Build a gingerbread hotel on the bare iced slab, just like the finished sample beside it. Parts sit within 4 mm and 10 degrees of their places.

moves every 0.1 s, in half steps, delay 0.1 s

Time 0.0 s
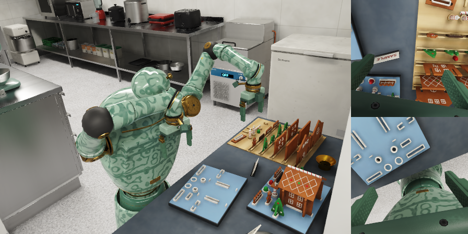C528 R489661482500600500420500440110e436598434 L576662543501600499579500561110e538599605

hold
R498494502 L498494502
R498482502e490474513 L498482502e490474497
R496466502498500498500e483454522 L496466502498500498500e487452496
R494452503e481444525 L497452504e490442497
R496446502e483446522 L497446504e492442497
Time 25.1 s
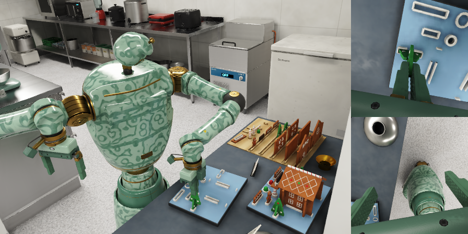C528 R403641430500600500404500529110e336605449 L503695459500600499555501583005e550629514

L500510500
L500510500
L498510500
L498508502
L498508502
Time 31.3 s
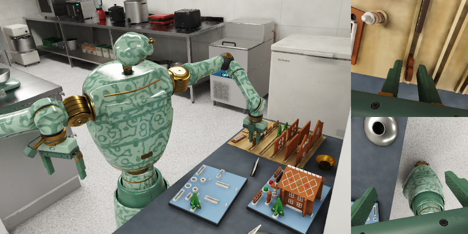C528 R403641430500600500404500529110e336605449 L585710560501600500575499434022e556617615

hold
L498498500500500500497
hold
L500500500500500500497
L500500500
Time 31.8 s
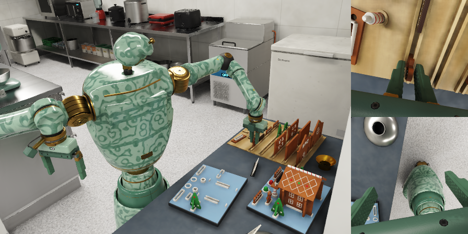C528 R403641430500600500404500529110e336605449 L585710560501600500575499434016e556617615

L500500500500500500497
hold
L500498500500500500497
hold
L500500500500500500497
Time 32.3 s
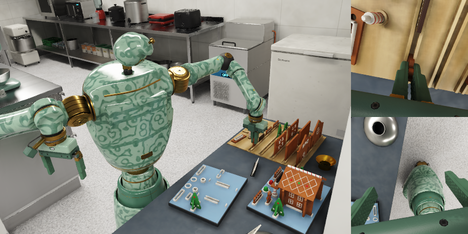C528 R403641430500600500404500529110e336605449 L585710560501600500575499434006e556617615

hold
hold
L498498502500500500506
hold
hold
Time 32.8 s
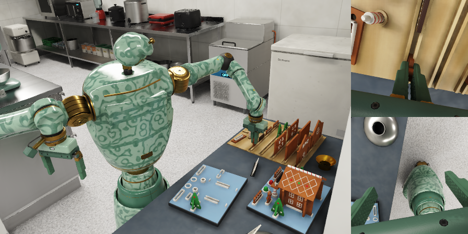C528 R403641430500600500404500529110e336605449 L585710560501600500575499434006e556617615

L500500500
L500500500500500500506
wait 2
L500482500
L497464496
L488446482
L476438462
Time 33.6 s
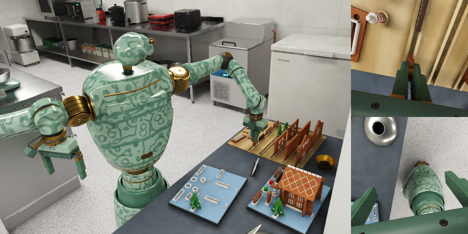C528 R404641430500600500404500529110e337605449 L585706560501600500575499434006e555617617

L461448439500498500500
L448464419
L441472412500498500500
L437474413500496500500
L433472416
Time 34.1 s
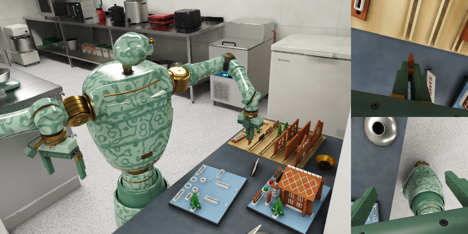C528 R403641430500600500404500529110e337605449 L573694543501600500576499435006e559618611

L433472416498496502500
L431476416498496502500e534518421
L428480419500496500500
L426486420500496500500
L424496422500494500500
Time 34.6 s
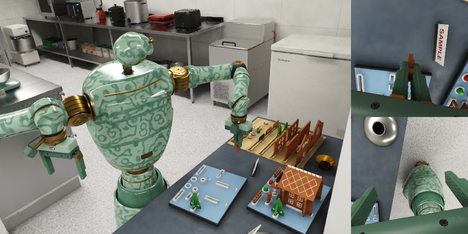C528 R404641430500600500404500529110e336605449 L555687520501600500578499437006e568624591

L422500422498494500500
L421502425498496502500
L419506427498496502500
L415510428498496500500
L416510432498496500500
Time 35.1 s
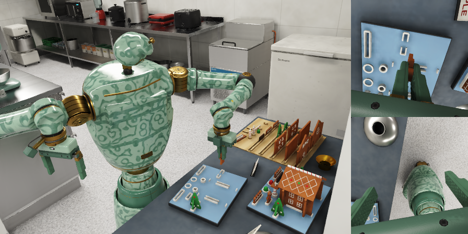C528 R403641430500600500404500529110e336605449 L533687499500600500581500441006e571629561

L414512432500496500500
L413512435498496500500
L411514437498496502500
L414520442
L422528449498498500500
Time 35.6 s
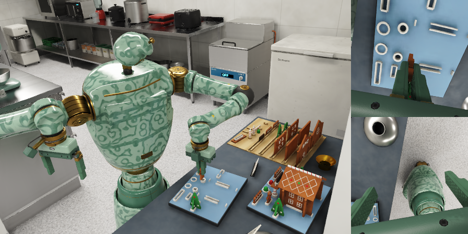C528 R403641430500600500404500529110e337605449 L512691482501600500583499444006e561631531

L445540464
L472544483
L491530496
L500510500
hold
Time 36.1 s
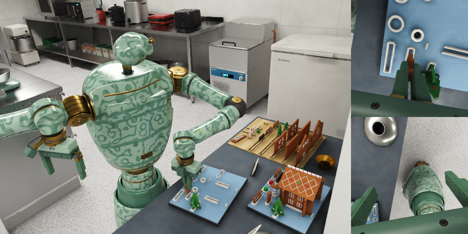C528 R404641430500600500404500529110e336605449 L497700472500600499583499445006e552638519

hold
L500500502
L500504502
L500508502502500502500
L500510500
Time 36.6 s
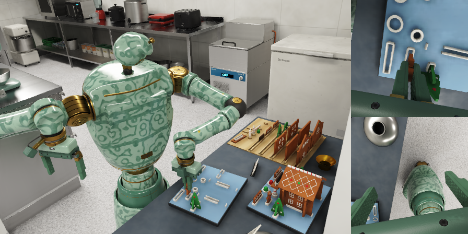C528 R403641430500600500404500529110e336605449 L497701472500600499583500445006e552638520

L500510500
L498510500
L498510500
L500510502
L500512502
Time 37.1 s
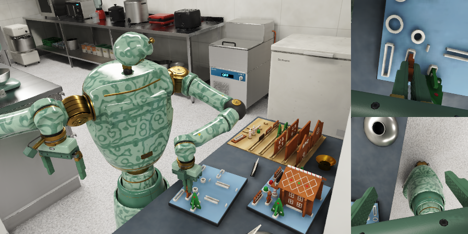C528 R403641430500600500404500529110e336605449 L497704472500600500583500445006e551640520

L500512500
L500510500
hold
hold
hold
L498500500500500500511
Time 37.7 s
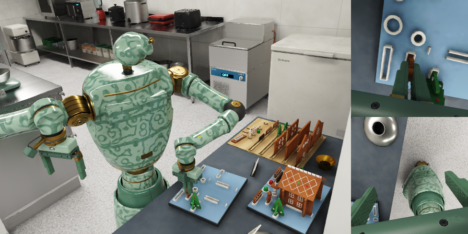C528 R403641430500600500404500529110e336605449 L497706472500600500583500445006e551642520

hold
hold
hold
L500486502
L500464502
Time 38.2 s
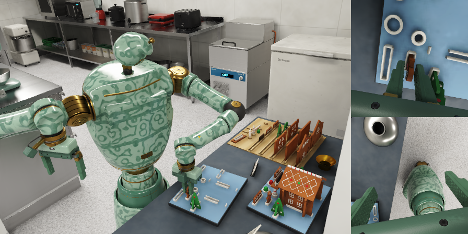C528 R403641430500600500404500529110e336605449 L497706472500600500583500445017e551642520

L507440505
L519422512
L540428526
L565460546
L580486559
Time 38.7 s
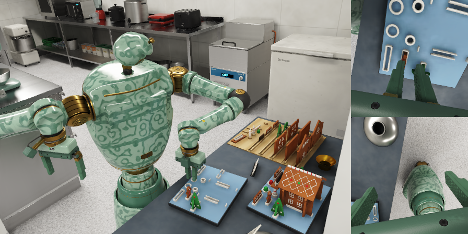C528 R403641430501600500404500529110e336605449 L503690476500600499583500445017e557631523

L585498564502502500500
L583504566502504500504e542506602
L582506567
L584506568500502500506
L582506570500502500500
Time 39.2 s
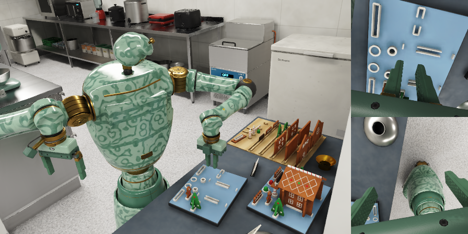C528 R403641430501600500404500529110e336605449 L526690493499600500582500443025e569630549

L580506571502504498500
L578504571502504498500
L579504573
L577506574500502500500
L575504574500504500500
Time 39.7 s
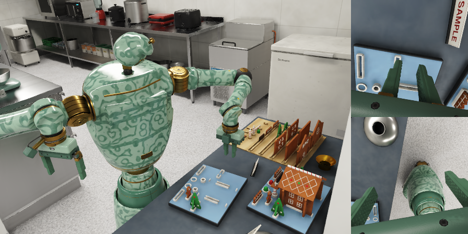C528 R403641430501600500404500529110e336605449 L548692513500600500581500441025e571628579

L573504575
L573504575502504498500
L573504576
L571504577500502500500
L570504579500504500500
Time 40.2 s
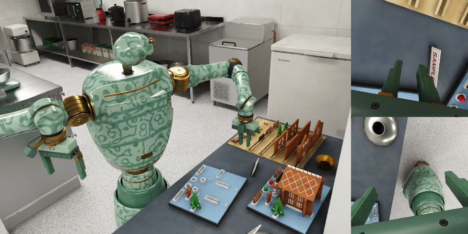C528 R403641430500600500404500529110e336605449 L568693533500600500579500438025e564622602

L568506580
L568506580
L566504582500504500500
L564504582e473492536
L564504582500502498500
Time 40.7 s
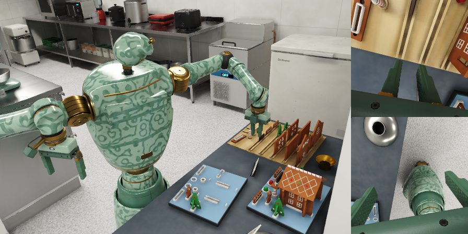C528 R403641430500600500404500529110e336605449 L587695556500600500577500436025e556616615

L562504583500502498500
L561504585
L561504587502504500500
L557510586
L552522583500502498500
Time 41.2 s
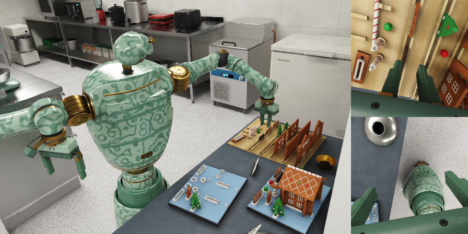C528 R403641430500600500404500529110e336605449 L604696579500600500575500434025e551614621

L540534563
L522542538
L510536516
hold
L500502500
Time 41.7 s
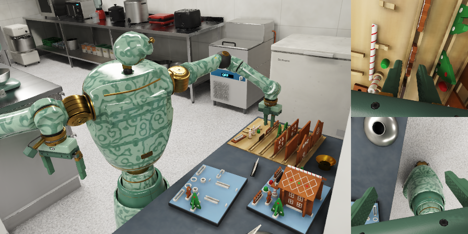C528 R404641430500600500404500529110e336605449 L611704591500600500575500434025e553616619

hold
hold
L500510498
L501522496502502500500
L501530496
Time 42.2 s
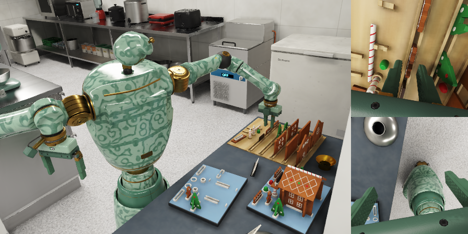C528 R403641430500600500404500529110e336605449 L611706591501600500575499434025e553616619

L502530498500500500500
L500524500
L500516500
hold
hold
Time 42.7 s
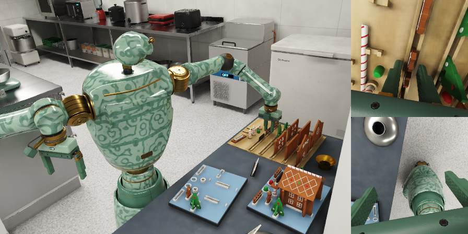C528 R403641430500600500404500529110e336605449 L611713590501600501574500433025e556618615

hold
L500500500500500500497
hold
hold
L498498500500500500497
hold
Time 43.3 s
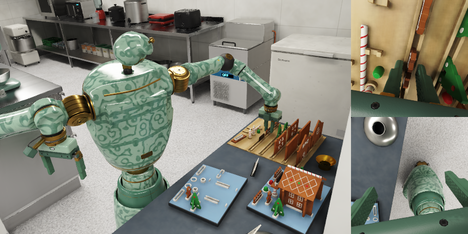C528 R403641430500600500404500529110e336605449 L611713590501600501574500433019e556618615

L500500500500500500497
hold
L500500500500500500497
hold
L498498500500500500497
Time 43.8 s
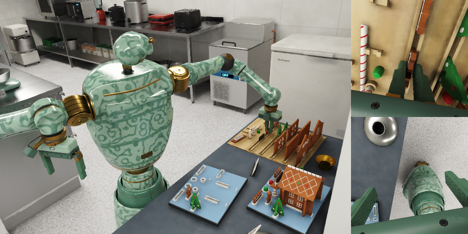C528 R404641430500600500404500529110e336605449 L611713590501600501574500433013e556618615

hold
L500498502500500500497
hold
L500500500
hold
L500500500500500500497
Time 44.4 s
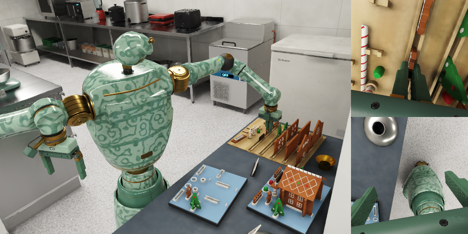C528 R403641430500600500404500529110e336605449 L611713590501600501574500433006e556618615

hold
hold
L498482500500500500506
L497464496e484496520
L490446482
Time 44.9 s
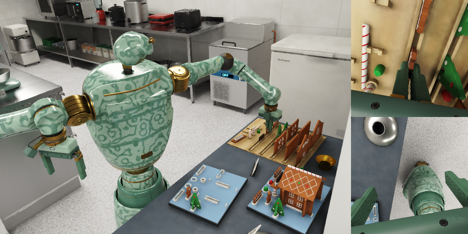C528 R404641430500600500404500529110e336605449 L611712590501600501574500433005e555618616

L477438460500500500506
L462446436
L450464417500498500500
L444472410
L440472408498498502500
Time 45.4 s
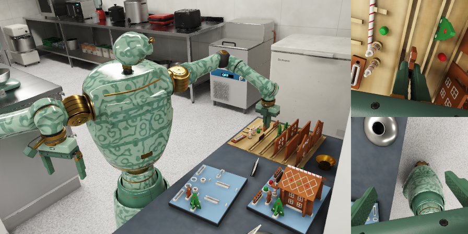C528 R403641430500600500404500529110e336605449 L602698574502600501575499434006e552615620

L436474411498498502500
L435474414
L431476414500498502500
L429482417500496502500
L427490417
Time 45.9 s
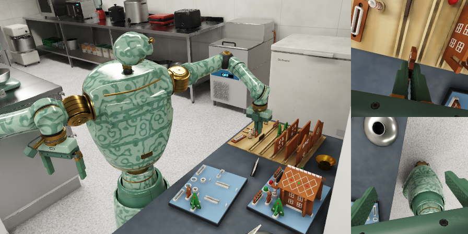C528 R403641430500600500404500529110e336605449 L585691551501600501576500436006e556616615

L425496418498496500500
L424500420
L422500420500496500500
L422500422
L419500425500496502500e530524420
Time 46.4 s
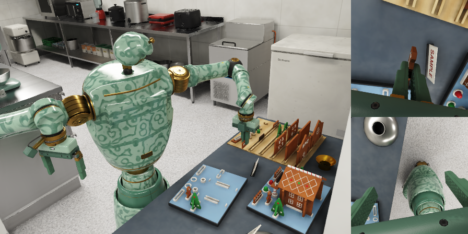C528 R403641430500600500404500529110e336605449 L564690528501600500579499438006e564622601

L417500426e528518412
L417498428498496500500e521520408
L415500428e516522401
L414500430498496500500
L412500433
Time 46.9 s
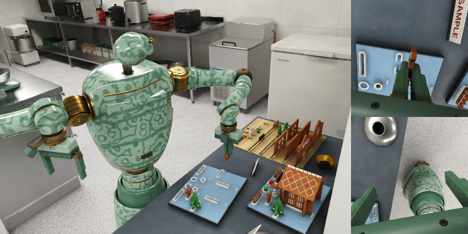C528 R403641430500600500404500529110e337605449 L542690508501600500580499440006e571628577

L411498435500496500500
L410500439
L408500440498498502500
L406500442498498502500
L404500445498496500500
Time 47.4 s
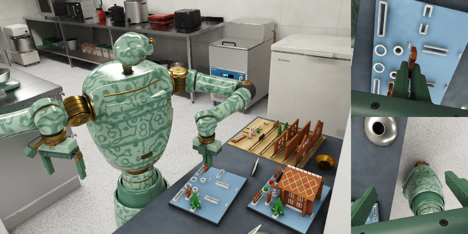C528 R403641430500600500404500529110e337605449 L517690491501600500582500443006e568631546

L403502445
L403508449
L409528456498498502500e439528423
L423548465e441546443
L451556480
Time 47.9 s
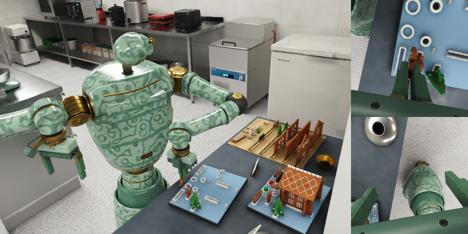C528 R403641430500600500404500529110e337605449 L492695477501600500583499445006e553633519

L476552491
L491532498
L498512500500500500500
hold
hold
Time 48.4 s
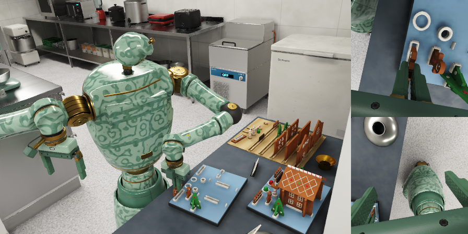C528 R403641430500600500404500529110e337605449 L486704475500600500583500445006e547642515

hold
hold
L502498502
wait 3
L500500500
L500504500
L500510500
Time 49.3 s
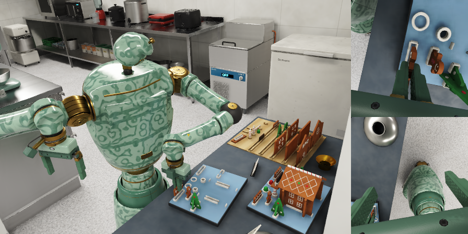C528 R403641430500600500404500529110e336605449 L487704475500600500583500445006e547641515

L500510500
L500510500
L498510500
L498510502
L500508502
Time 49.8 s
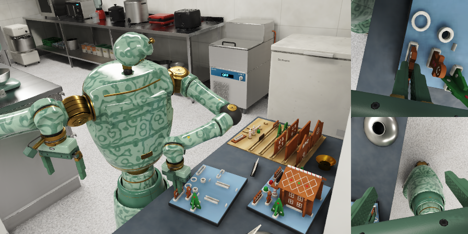C528 R403641430500600500404500529110e336605449 L487707475500600500583500445006e546643515

L500508500
L500510500
L500508500
hold
hold
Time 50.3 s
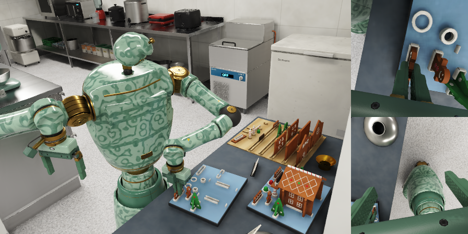C528 R403641430500600500404500529110e336605449 L487709475500600500583500445006e546645516

hold
L498498502500500500511
hold
L500500500
hold
L500486500
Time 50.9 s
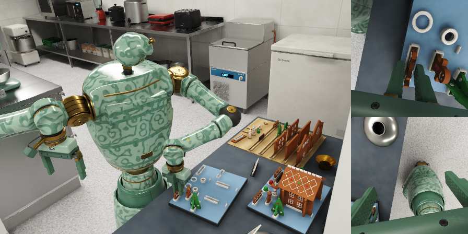C528 R403641430500600500404500529110e336605449 L487709475500600500583500445017e546645516

L500464502
L512442508
L532428518
L558436531
L579464543502502500500e560478569
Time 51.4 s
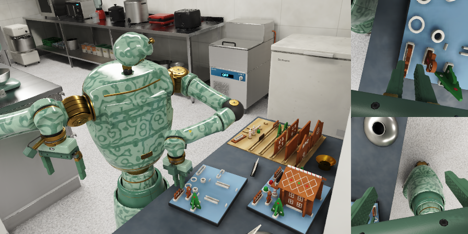C528 R403641430500600500404500529110e336605449 L490698477500600500583499445017e550637517

L590484550
L594492556502502500500
L593490554500504500504
L595492554
L594492556502504500504
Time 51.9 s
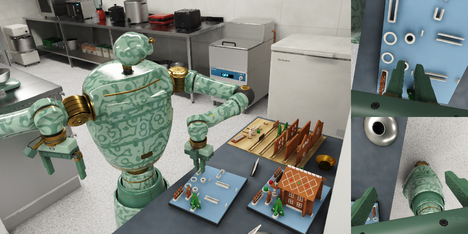C528 R403641430501600500404500529110e336605449 L513692489500600500582500443021e565632540

L594492556502504500500
L596492555
L593492554502504500500
L593490554
L591492554500504498500
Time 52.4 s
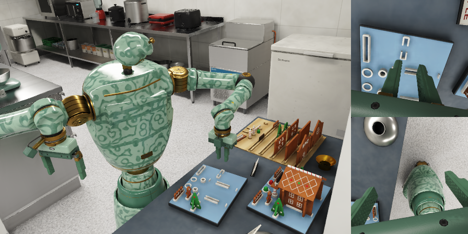C528 R403641430501600500404500529110e336605449 L539690504500600500580500440025e571629569

L593492554500504498500
L594490556
L594490556500504500500
L592492556
L592492556502504498500
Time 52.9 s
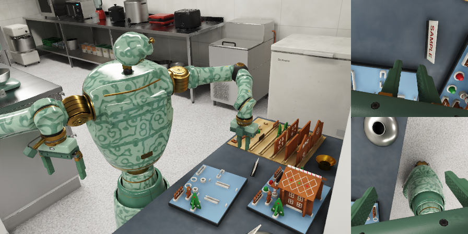C528 R403641430500600500404500529110e336605449 L564688519500600500578500437025e568624591

L591490554502504498500
L591490554500504500500
L592492556
L590492557500502498500
L590490557502504498500
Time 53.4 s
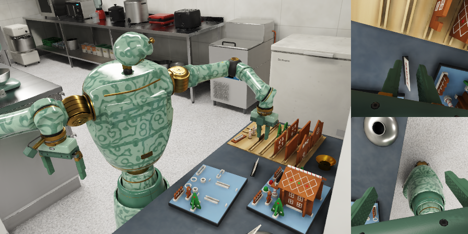C528 R403641430500600500404500529110e336605449 L589685534499600500576500435025e564621601

L589498555
L584514552
L566530541
L538542523500502498500
L516538509
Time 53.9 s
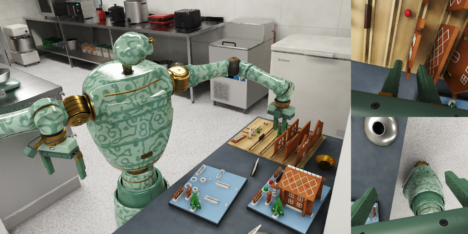C528 R404641430500600500404500529110e336605449 L611688548500600500575501434025e564621602

hold
L500504500
hold
hold
hold
hold
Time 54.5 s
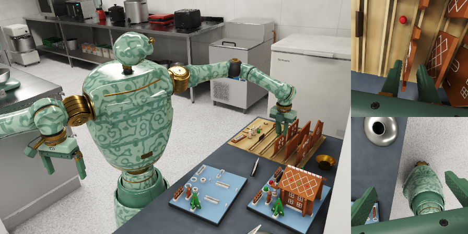C528 R403641430500600500404500529110e336605449 L614693550501600500574500433025e564622601

L498500498
hold
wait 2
L500510500
L500522500
L500530500
